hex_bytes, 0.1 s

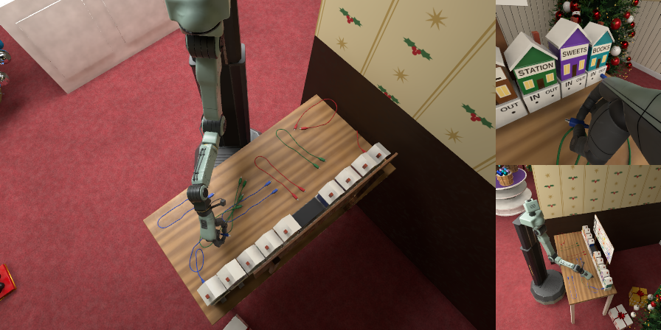R -159 1422 247, 48 88 -5, -25 9 -96, 0, tips 20 43 129, 24 70 132, 8 54 76, -13 51 68. Base. Camera 1485, -4 92 38, 100 4 0

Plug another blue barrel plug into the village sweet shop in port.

8118757FA78F82294FFFF800800800800800800800800800800800800800800800
